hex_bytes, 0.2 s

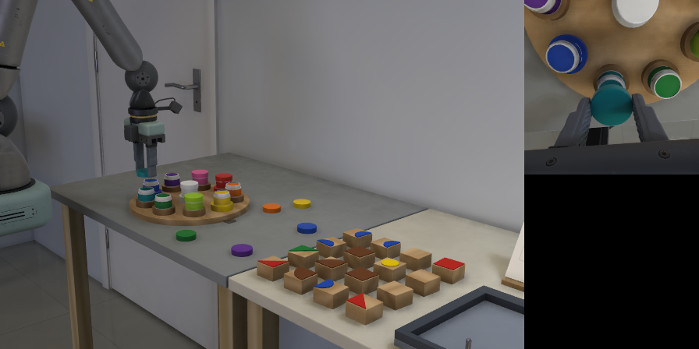R -280 418 1583, 0 100 0, 65 0 -76, 43. Camera 522, 0 26 97, 100 0 0

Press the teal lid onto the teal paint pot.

7FB7F67FA800800800B50
